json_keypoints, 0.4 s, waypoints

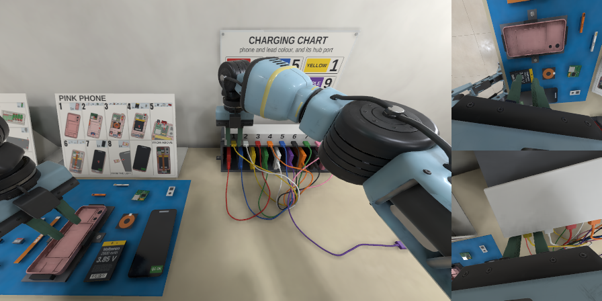R 645 -27 135, -1 -1 -100, 0 -100 1, 25. L 364 320 127, 0 0 -100, 94 -34 0, 21. Base. Head 0 37. Camera 217 0 426, 80 0 -61, 0 -100 0
{"right": {"points": [646.4, -26.5, 255.1, 644.9, -5.0, 135.0, 644.7, -49.7, 135.3]}, "left": {"points": [364.5, 319.8, 246.7, 383.1, 312.9, 126.6, 344.8, 326.8, 126.8]}, "base": [0.0, 0.0, 0.000], "head": [0.000, 0.651]}

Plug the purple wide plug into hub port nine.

{"right": {"points": [614.6, -50.1, 286.4, 615.1, -28.7, 166.3, 610.8, -73.2, 166.6]}, "left": {"points": [364.3, 319.8, 246.5, 382.9, 312.9, 126.4, 344.6, 326.8, 126.6]}}
